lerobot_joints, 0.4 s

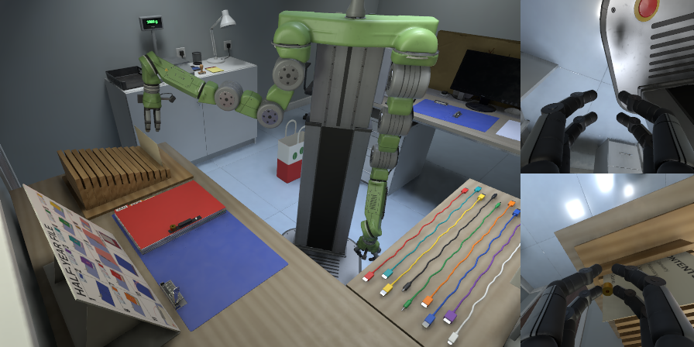R joints 83 21 76 19 132 139 9, 164 -739 1007, 9 -13 -99, 80 59 0, 13, tips 19 -15 146, 18 14 147, -18 15 147, -18 -15 147. L joints 2 -14 -9 52 156 57 -115, 42 225 405, -33 11 -94, -26 -97 -2, 29, tips 18 23 146, 18 -22 147, -18 -22 147, -18 22 147. Torso joints 669. Base. Camera 1223 -14 1576, -81 -20 -55, -25 97 1
{"right_j1.pos": 83.1, "right_j2.pos": 21.0, "right_j3.pos": 76.0, "right_j4.pos": 19.2, "right_j5.pos": 131.5, "right_j6.pos": 138.5, "right_j7.pos": 9.3, "right_grip.pos": 10, "right_thumb_x.pos": 18.6, "right_thumb_y.pos": -14.5, "right_thumb_z.pos": 146.4, "right_index_x.pos": 18.4, "right_index_y.pos": 14.3, "right_index_z.pos": 146.7, "right_middle_x.pos": -18.4, "right_middle_y.pos": 15.2, "right_middle_z.pos": 146.9, "right_ring_x.pos": -18.4, "right_ring_y.pos": -15.3, "right_ring_z.pos": 147.1, "left_j1.pos": 1.9, "left_j2.pos": -13.8, "left_j3.pos": -9.1, "left_j4.pos": 52.4, "left_j5.pos": 155.8, "left_j6.pos": 57.4, "left_j7.pos": -114.9, "left_grip.pos": 23, "left_thumb_x.pos": 18.4, "left_thumb_y.pos": 22.8, "left_thumb_z.pos": 146.4, "left_index_x.pos": 18.4, "left_index_y.pos": -22.4, "left_index_z.pos": 146.7, "left_middle_x.pos": -18.4, "left_middle_y.pos": -22.4, "left_middle_z.pos": 146.7, "left_ring_x.pos": -18.4, "left_ring_y.pos": 22.4, "left_ring_z.pos": 146.7, "t1.pos": 669.4, "forward.pos": 0.0, "left.pos": 0.0, "turn_left.pos": 0.0}

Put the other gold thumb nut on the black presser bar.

{"right_j1.pos": 75.7, "right_j2.pos": 17.4, "right_j3.pos": 87.0, "right_j4.pos": 18.4, "right_j5.pos": 130.9, "right_j6.pos": 143.8, "right_j7.pos": 4.3, "right_grip.pos": 10, "right_thumb_x.pos": 18.6, "right_thumb_y.pos": -14.2, "right_thumb_z.pos": 147.1, "right_index_x.pos": 18.4, "right_index_y.pos": 14.6, "right_index_z.pos": 147.1, "right_middle_x.pos": -18.4, "right_middle_y.pos": 13.0, "right_middle_z.pos": 146.2, "right_ring_x.pos": -18.4, "right_ring_y.pos": -12.8, "right_ring_z.pos": 146.1, "left_j1.pos": 1.9, "left_j2.pos": -14.9, "left_j3.pos": -8.9, "left_j4.pos": 54.2, "left_j5.pos": 155.6, "left_j6.pos": 58.7, "left_j7.pos": -115.5, "left_grip.pos": 23, "left_thumb_x.pos": 18.4, "left_thumb_y.pos": 22.5, "left_thumb_z.pos": 147.0, "left_index_x.pos": 18.4, "left_index_y.pos": -23.3, "left_index_z.pos": 147.1, "left_middle_x.pos": -18.4, "left_middle_y.pos": -23.3, "left_middle_z.pos": 147.1, "left_ring_x.pos": -18.4, "left_ring_y.pos": 23.3, "left_ring_z.pos": 147.1, "t1.pos": 666.0, "forward.pos": 0.0, "left.pos": 0.0, "turn_left.pos": 0.0}
